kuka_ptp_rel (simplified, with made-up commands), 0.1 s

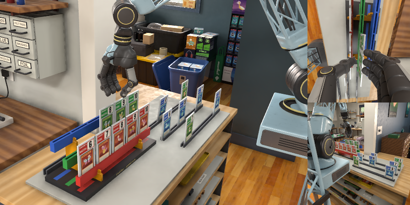R joints -19 27 13 97 -11 53 41, 674 316 308, 9 -1 -100, 99 -8 9, 23, tips 0 -24 175, 30 21 178, 0 22 178, -30 21 178. Torso joints 583. Base. Camera 92 1245 743, 39 -83 -40, -89 -45 5

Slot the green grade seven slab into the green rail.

PTP_REL {A1 1.40, A2 -2.46, A3 -0.08, A4 3.83, A5 0.59, A6 -1.52, A7 -1.40}
GRIP(22.3)
